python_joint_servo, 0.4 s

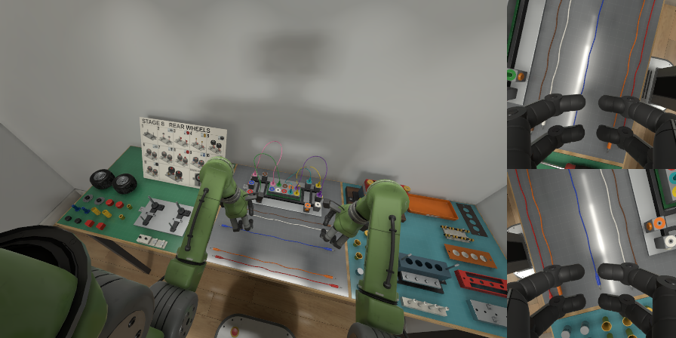R joints 6 -37 86 64 72 -143 71, 440 -168 1004, 6 26 -96, 97 -25 -1, 12, tips 18 -14 131, 18 14 130, -18 14 131, -18 -14 131. L joints -4 -38 82 72 73 -144 78, 424 106 1009, 5 -27 -96, -98 -18 0, 12, tips 18 14 131, 18 -14 131, -18 -14 130, -18 14 131. Torso joints 792. Base. Camera 109 16 1637, 65 14 -75, 21 -98 0
right.servo_j([0.102, -0.644, 1.500, 1.119, 1.260, -2.488, 1.235])
right.gripper.move(0.012)
right.move_thumb(0.018, -0.014, 0.131)
right.move_index(0.018, 0.014, 0.130)
right.move_middle(-0.018, 0.014, 0.131)
right.move_ring(-0.018, -0.014, 0.131)
left.servo_j([-0.072, -0.664, 1.438, 1.248, 1.279, -2.506, 1.361])
left.gripper.move(0.012)
left.move_thumb(0.018, 0.014, 0.131)
left.move_index(0.018, -0.014, 0.131)
left.move_middle(-0.018, -0.014, 0.130)
left.move_ring(-0.018, 0.014, 0.131)
torso.move(0.792)
base.move(0.000, 0.000, 0.000)

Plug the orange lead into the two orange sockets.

right.servo_j([-0.037, -0.705, 1.524, 1.075, 1.168, -2.625, 1.234])
right.move_index(0.018, 0.015, 0.131)
right.move_ring(-0.018, -0.015, 0.131)
left.servo_j([-0.100, -0.731, 1.450, 1.207, 1.227, -2.662, 1.291])
left.move_thumb(0.018, 0.014, 0.130)
left.move_index(0.018, -0.015, 0.131)
left.move_middle(-0.018, -0.014, 0.131)
left.move_ring(-0.018, 0.013, 0.131)
